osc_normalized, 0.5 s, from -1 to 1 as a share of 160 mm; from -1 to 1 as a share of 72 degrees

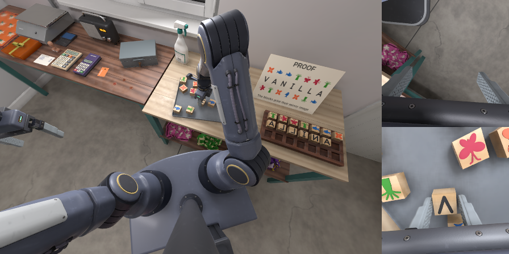R 470 -193 31, 0 0 -100, 74 -68 0, 43. L 289 412 294, 0 0 -100, 0 100 0, 110. Base. Head -14 66. Camera 30 -14 709, 39 -10 -91, -25 -97 0

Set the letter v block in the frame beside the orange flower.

[-0.004, -0.002, 0.129, 0.000, 0.000, 0.000, 0.47, 0.000, 0.000, 0.000, 0.000, 0.000, 0.000, -1.00, 0.000, 0.000, 0.000, 0.000, 0.000]
